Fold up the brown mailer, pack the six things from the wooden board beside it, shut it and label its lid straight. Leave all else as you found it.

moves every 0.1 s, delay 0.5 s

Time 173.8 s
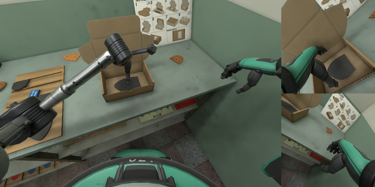C557 R591581316500600500470500596060t515509624i521585626m504584625r487585622l473587609e619493222 L481590341500600502523502403096t515518620i521388621m504387622r488388618l472390598e416576278 E500550

L450501487
L449501487499498500500
L448501487499498500500
L449500487499497500500
L451500487499497500500
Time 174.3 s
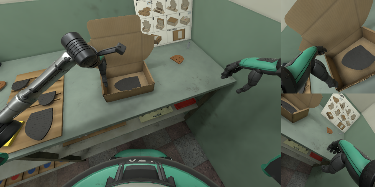C557 R591581316500600500470500596060t515509624i521585626m504584625r487585622l473587609e619493222 L455589333500600501527501404096t515518620i521388621m504387622r488388618l472390598e396572263 E500550

L460500490
L471500493e483436479
L477500495499499500500e492420491
L476500495e499416492
L466499493499498500500
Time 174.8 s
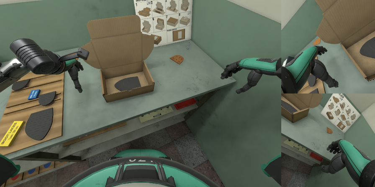C557 R591581316500600500470500596060t515509624i521585626m504584625r487585622l473587609e619493222 L429589327501600500531500405096t515518620i521388621m504387622r488388618l472390598e378554242 E500550

L454500489499497500500
L448500488500497500500
L447501488500497499500
L448502488500497499500
L450503489499498500500
